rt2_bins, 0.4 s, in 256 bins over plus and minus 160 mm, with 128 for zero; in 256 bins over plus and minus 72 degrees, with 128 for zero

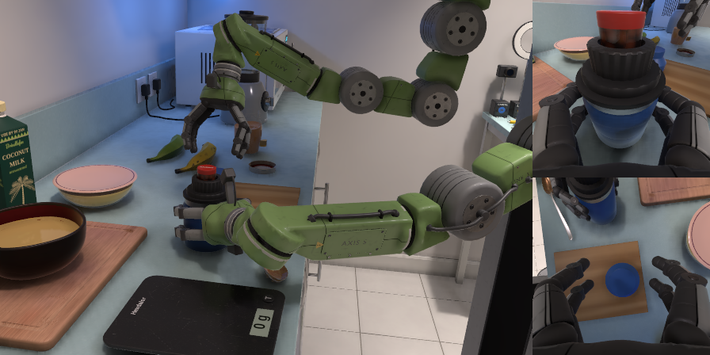R 613 -178 126, 21 41 -89, 89 -46 0, 88, tips 18 -52 147, 18 52 147, -18 52 146, -18 -52 147. L 650 0 51, 25 -93 -28, -97 -26 -1, 72, tips 18 44 146, 18 -45 147, -18 -48 147, -18 46 146. Base. Camera 745 842 437, -22 -91 -34, -97 22 4

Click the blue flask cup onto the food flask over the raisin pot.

0 128 126 126 128 128 128 77 128 128 128 128 128 128 128 128 128 128 128 128 128 128 128 128 128 128 138 128 128 128 128 128 128 128 128 128 128 127 129 128 128 128
